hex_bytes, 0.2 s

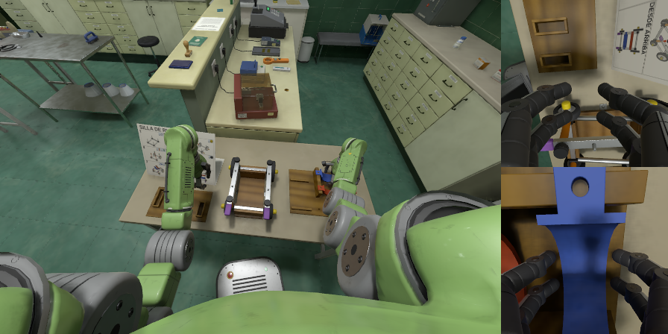R 438 796 461, 0 100 0, 10 0 99, 63, tips 19 -39 147, 18 39 146, -18 39 146, -18 -39 146. L -207 624 350, 0 100 0, 20 0 98, 29, tips 19 22 147, 18 -23 147, -18 -22 146, -18 23 147. Base. Head -8 56. Camera 812, 0 83 56, 100 0 0

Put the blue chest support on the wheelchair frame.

8008008008008008009078008558008007B68008007B680080084A800800800800800800800C57800800800800800800800800800800800800800800800800800
